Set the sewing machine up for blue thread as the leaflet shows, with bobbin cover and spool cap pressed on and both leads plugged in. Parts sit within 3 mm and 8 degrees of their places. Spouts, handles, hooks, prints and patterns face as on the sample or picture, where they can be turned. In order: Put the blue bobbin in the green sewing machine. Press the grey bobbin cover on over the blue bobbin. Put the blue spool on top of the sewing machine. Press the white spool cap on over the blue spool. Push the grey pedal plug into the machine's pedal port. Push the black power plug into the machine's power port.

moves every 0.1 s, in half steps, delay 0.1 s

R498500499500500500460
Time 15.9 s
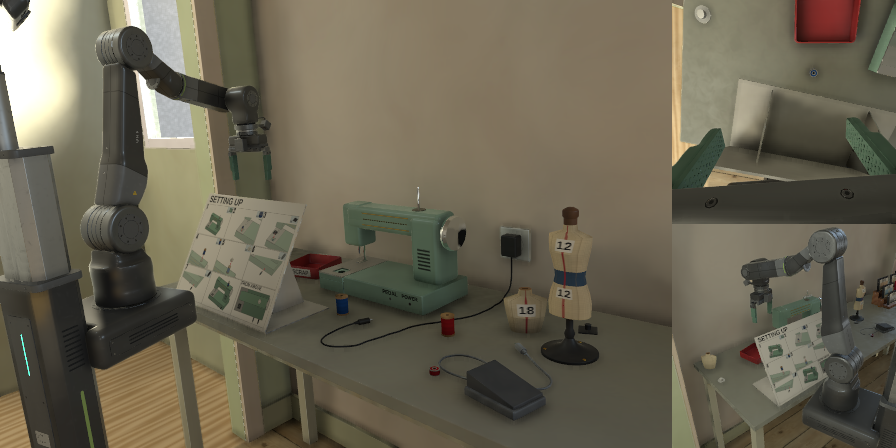C512 R437554668500600500587500450110e377461605

R504514498500492500460
R512538495501480498460
R521564491503468499500
R528584491503456499500
R531594490503448499460
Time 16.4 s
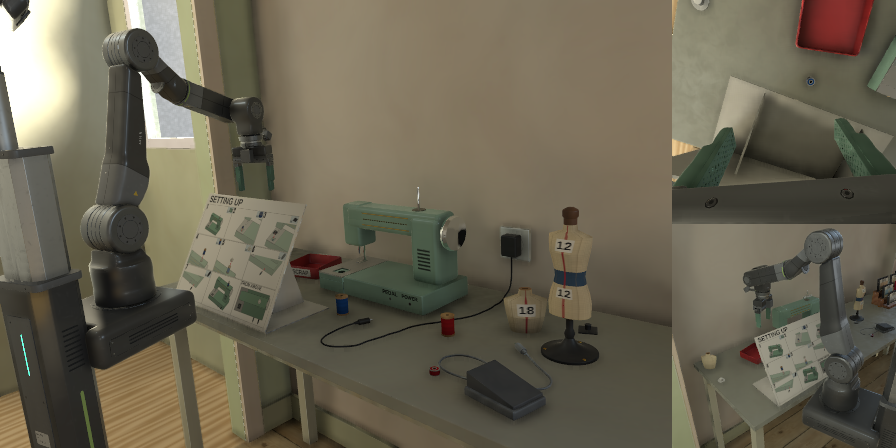C512 R440565667500600501595500468078e380462608

R530596487503446499466
R528596484503446499500
R524598482504444500500
R521598480504442500500
R519596479503440499500
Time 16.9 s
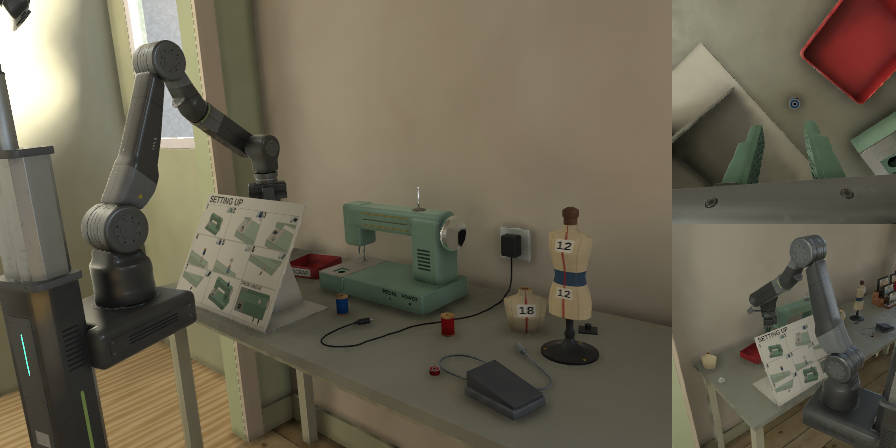C512 R448592663498600504598501520036e393469620

R517594478503442499500
R515588478504446500500
R511572481504454500500
R506550485502468501500
R500528491500482500500
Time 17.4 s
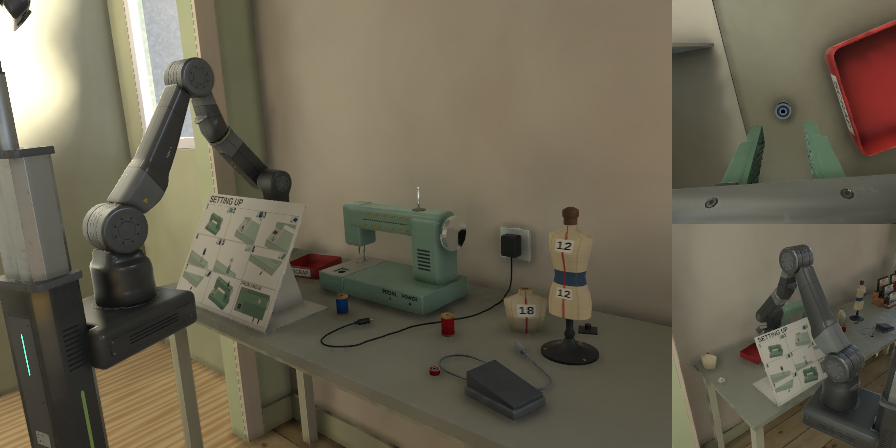C512 R453616657495600505577500564036e408480630

hold
hold
hold
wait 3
R498496499
hold
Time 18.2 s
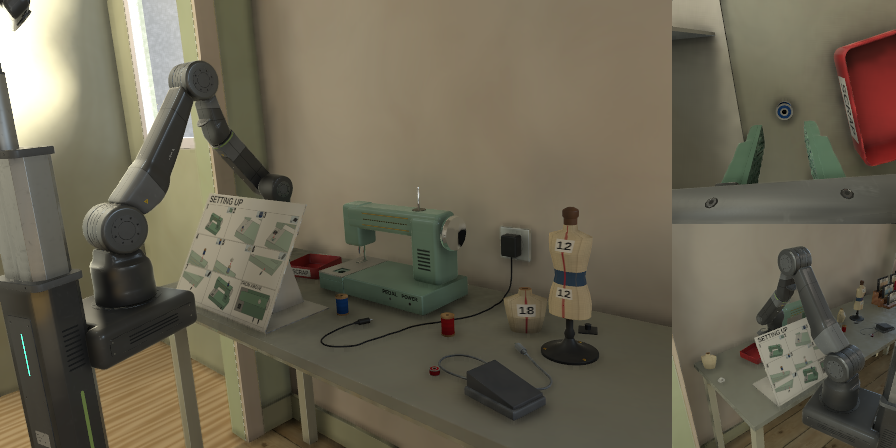C512 R453618657495600505574500568036e410482631

hold
R498504499
R498524499
R497544501
R496548500
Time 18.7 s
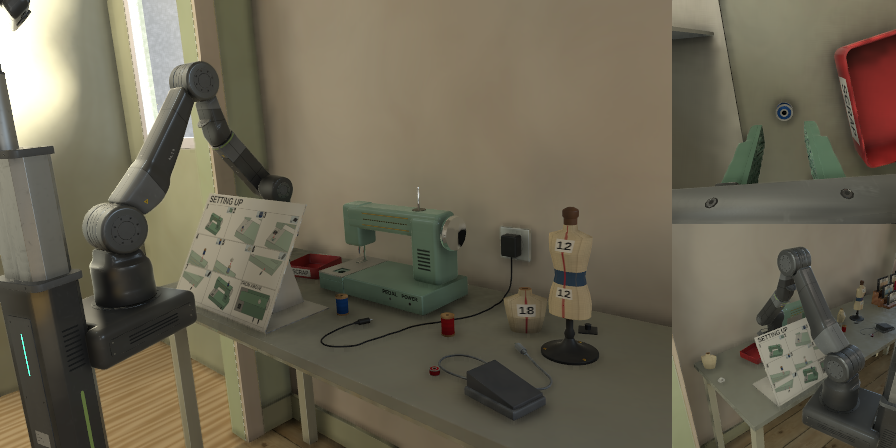C512 R453620657495600505574500568036e411483632

R497542501
R497534501
R497526501
R497512498
hold
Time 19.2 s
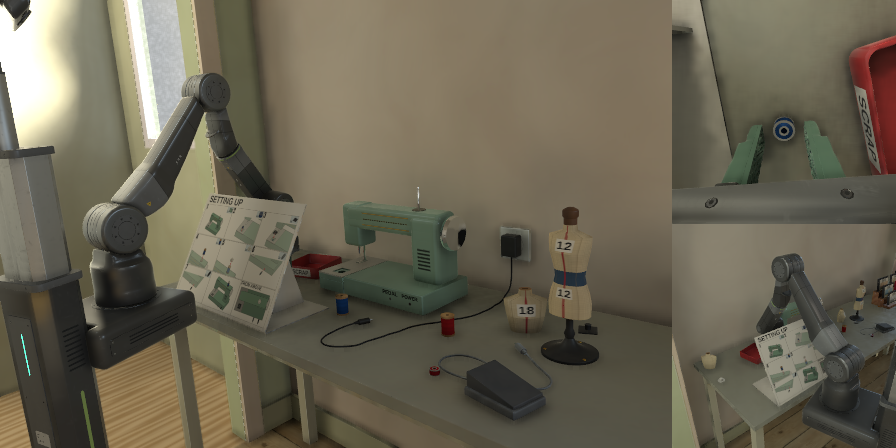C512 R452631657495600505574500568036e417490638

R498498499
hold
R498500499500500500497
hold
R498498499
R498498499501500498497
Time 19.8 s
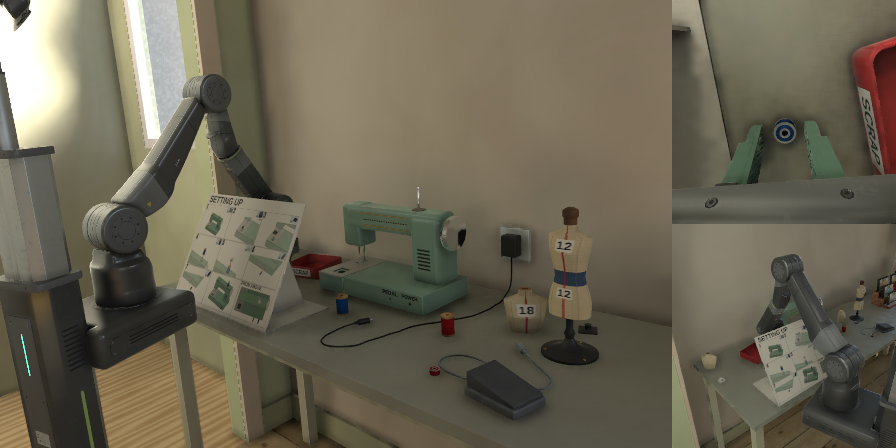C512 R452632657495600505574500568033e417490638

hold
R498498499500500500497
hold
R500498500500500500497
hold
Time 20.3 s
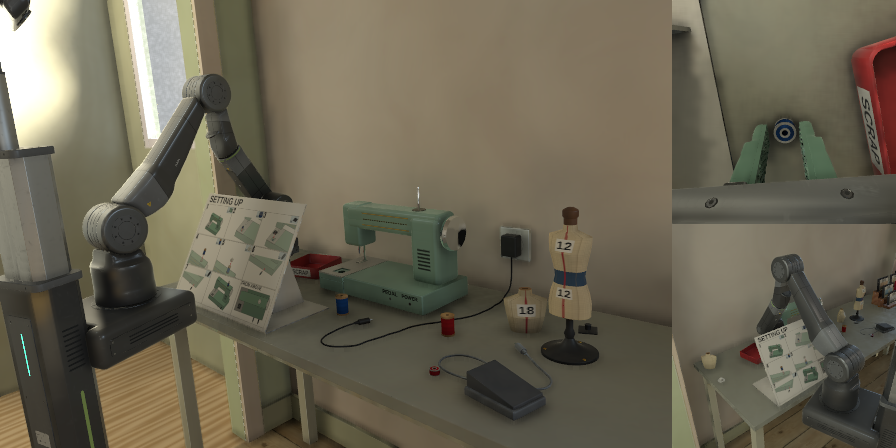C512 R452632657495600505574500568027e417490638

R498500499500500500497
hold
R498498499500500500497
hold
R498498499500500500497
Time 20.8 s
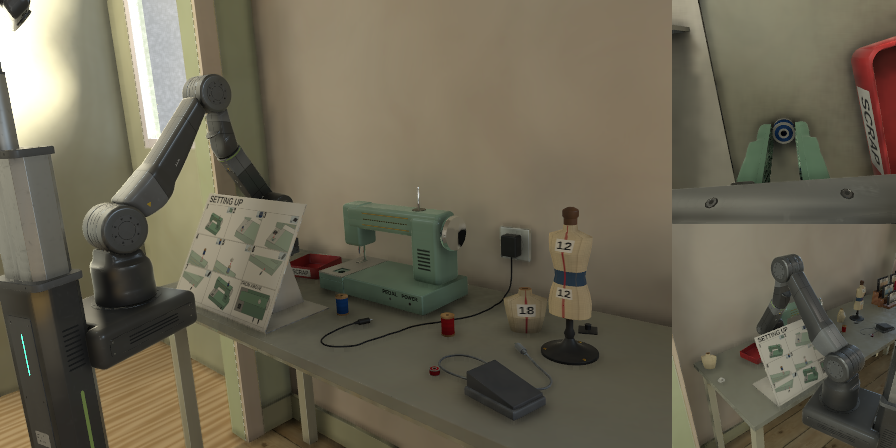C512 R452632657495600505574500568020e417490638

hold
R498500499500500500497
R498498499500500500497
R498498499
R498498499501500498497
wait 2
R501476498500502500500
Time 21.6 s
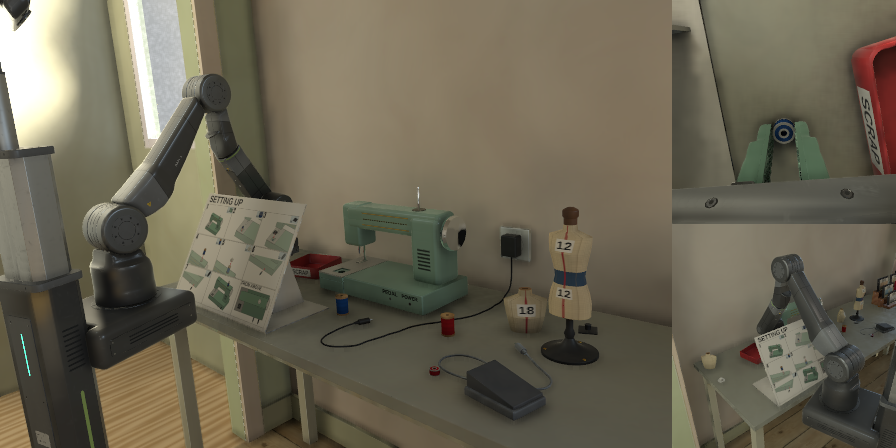C512 R452632657496600505574500568019e417490638

R502454497500510500500
R504456493500534500500
R509468492500556500500
R519472488500564500500
R527470481500566500500
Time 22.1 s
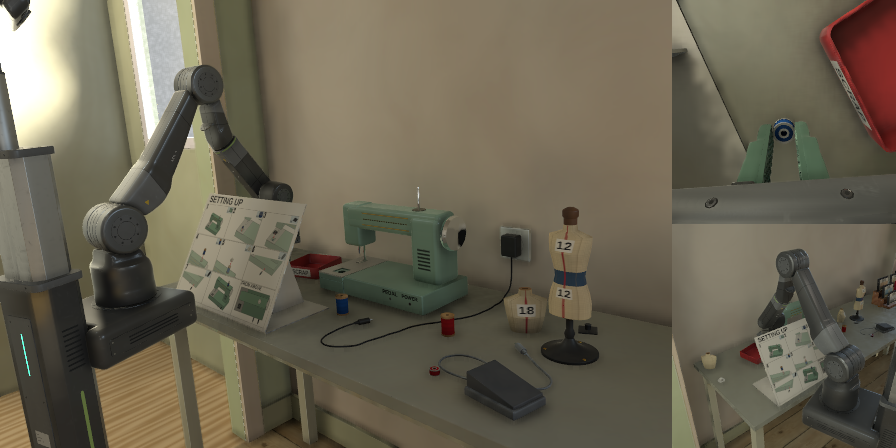C512 R454623656497600506591500542019e413484633

R541466473500568500500
R552462465500568500500
R564460460500568500500
R574460459500566500500
R583464459500564500500
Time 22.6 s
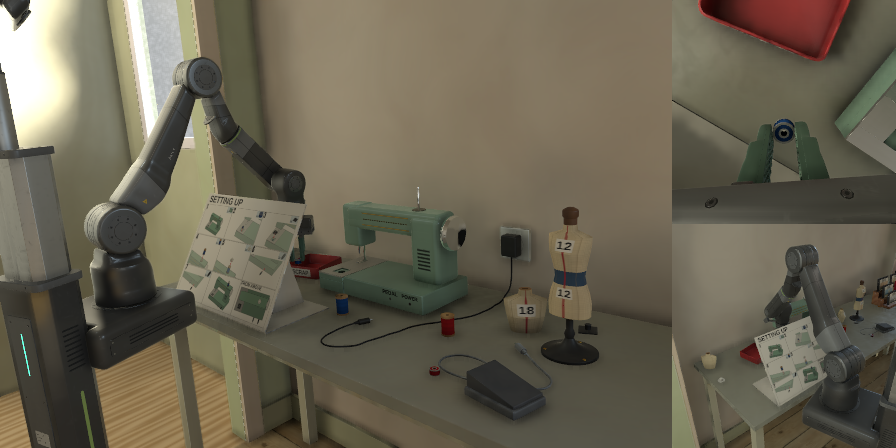C512 R469613647501600507598500479019e415480624

R590466459500560500500
R591470462498554499500
R586474466498548499500
R565480475500538500500
R542486482501526498500
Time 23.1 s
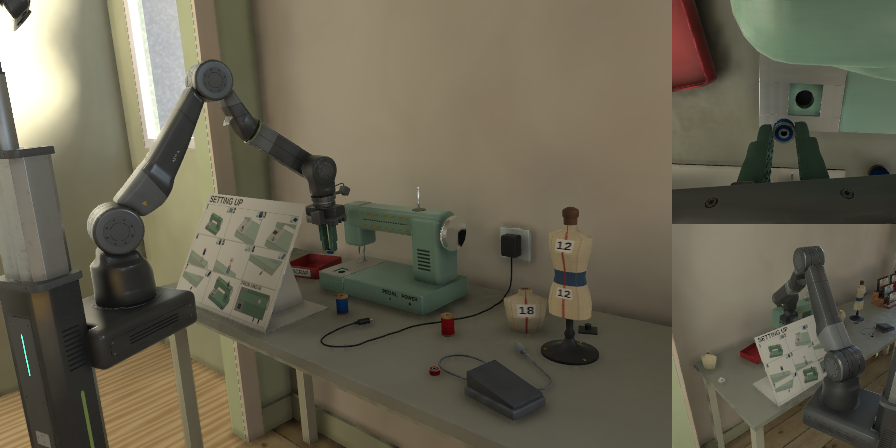C512 R493605637504600505574500433019e423483617

R519490490499512497500
hold
hold
hold
R499520502
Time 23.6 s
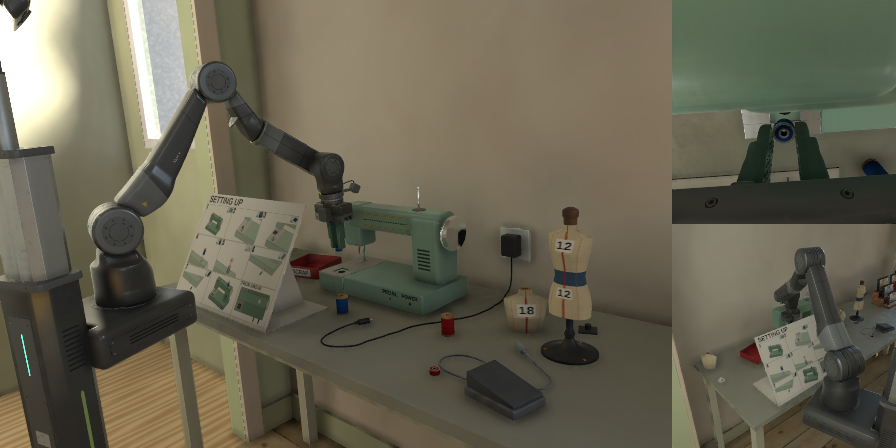C512 R497603635505600504568500427019e426484616

R499542502500500500500
R500554500
R502550501
R499540502
R497526501
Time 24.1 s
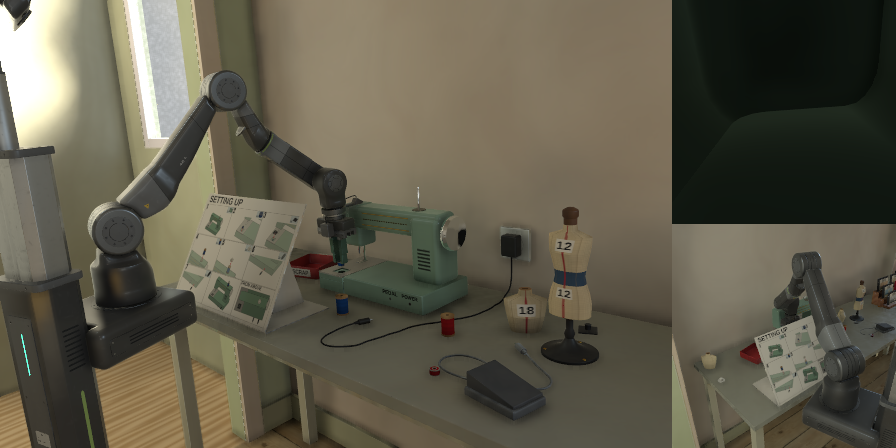C512 R498615636505600504568500427019e431490618

R498518499
R498516499
hold
hold
hold
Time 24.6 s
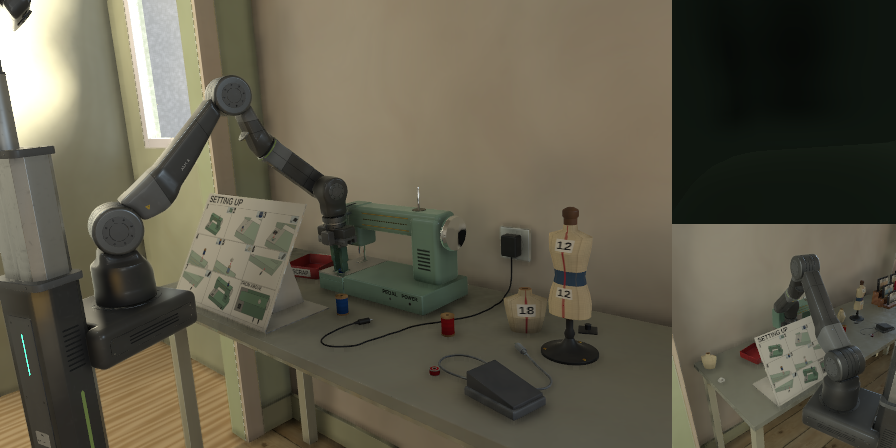C512 R498620636505600504568500427019e434493620

R498498499
R498498499500502500508
hold
hold
hold
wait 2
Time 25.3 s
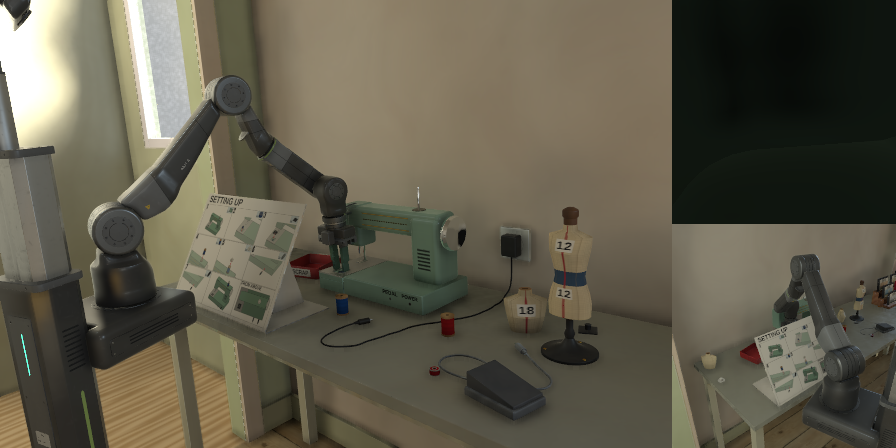C512 R498620636505600504567500426027e434493620

R494472499
R489444499500500500503
R477420501
R468408507
R473406515
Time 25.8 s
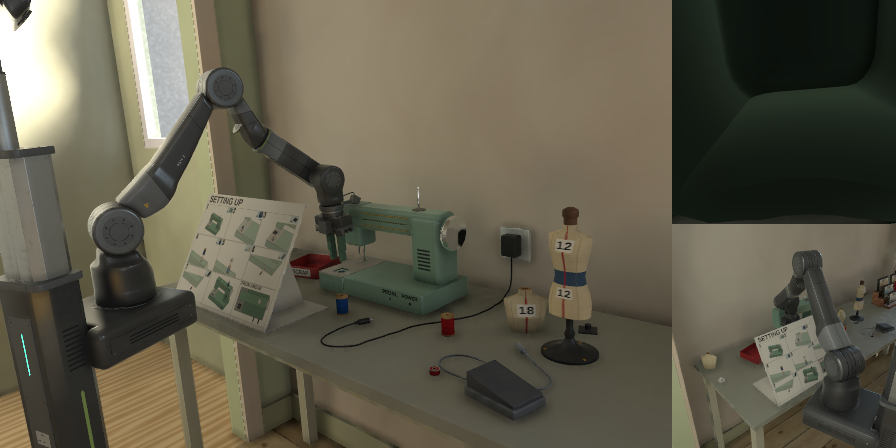C512 R496609636505600504567500426027e428486617

R484414521
R494436522
R501458519
R503480511
hold
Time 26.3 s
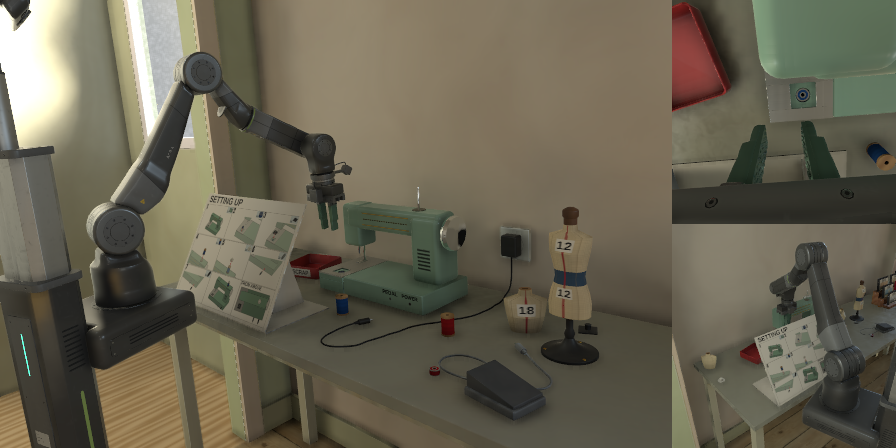C512 R493590641505600504567500426030e417478615

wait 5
R497498498
hold
hold
hold
B499498500
B498493499
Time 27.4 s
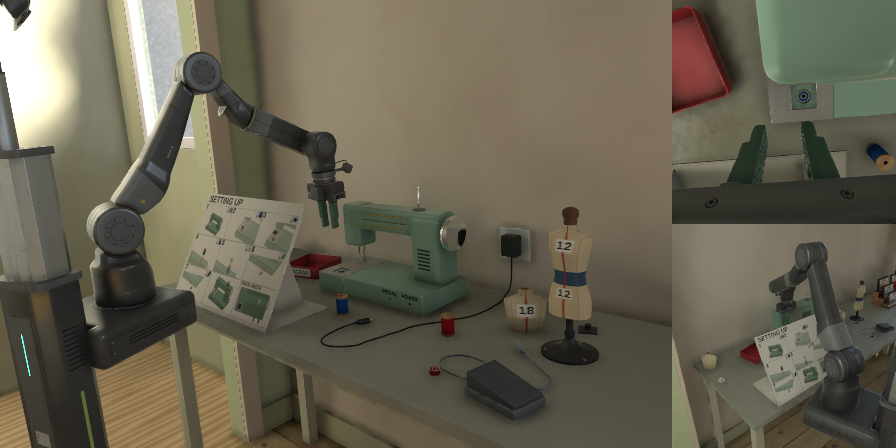C512 R493589642505600504567500426030e417478615

B496485498
R499498497 B493476497
B490468496
B488461495
B486455495
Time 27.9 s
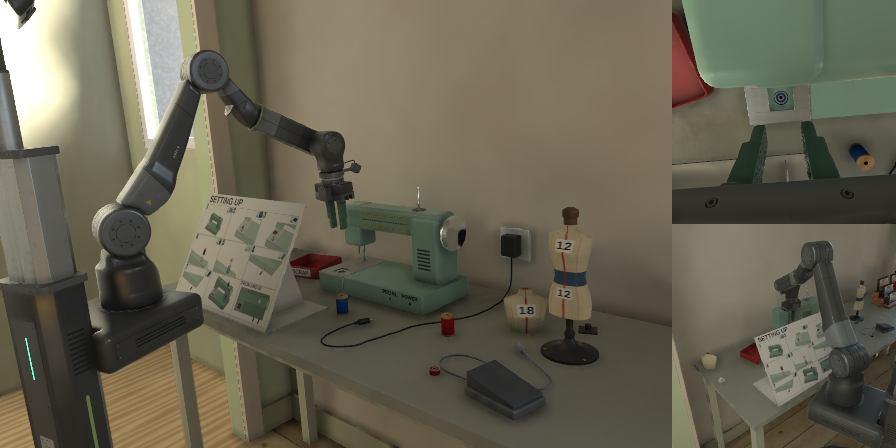C512 R500589633505600504567500426030e425478607

B484450494
B483445493
B482440493
B481437492
B480436492
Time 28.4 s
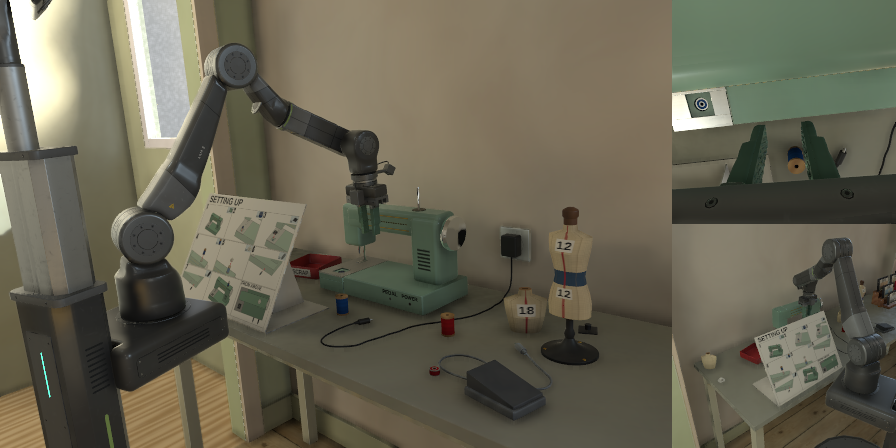C512 R522589607505600504565500424030e446478583

B479435492
B479434492
B480435492
B481437492
B481440492
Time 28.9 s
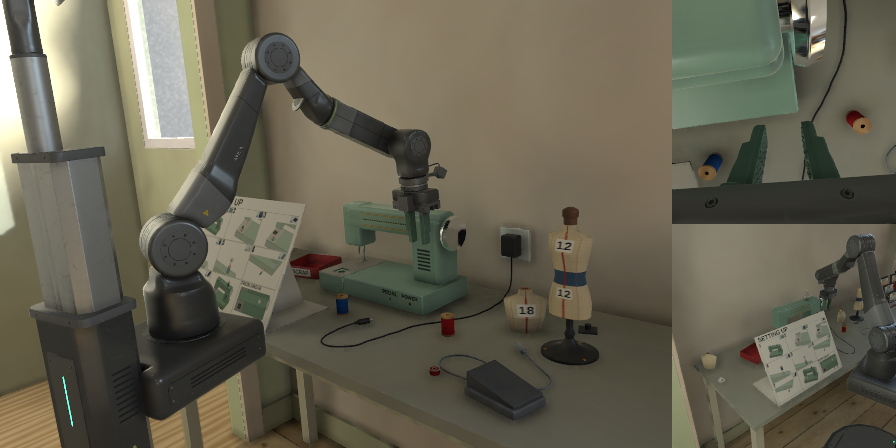C512 R549589574505600504563500422030e472478552

B482444493
B484448494
B486454495
B488460495
B490467496
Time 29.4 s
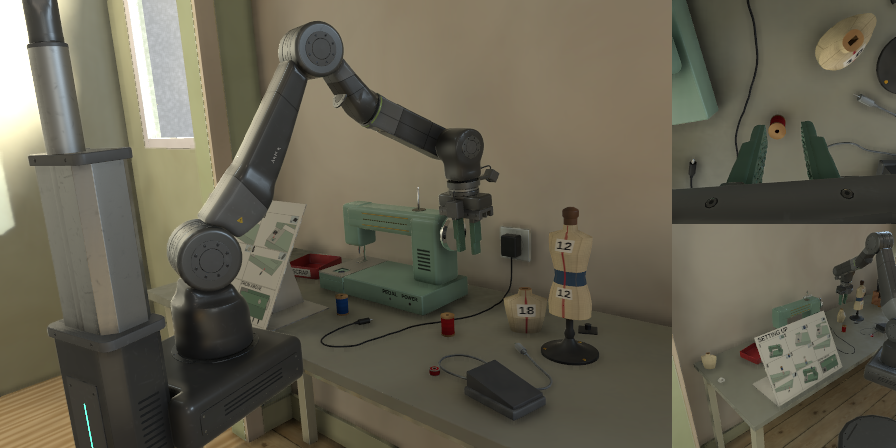C512 R571589545505600504561500420030e493478526

B492475497
B495483498
B497490498
hold
hold
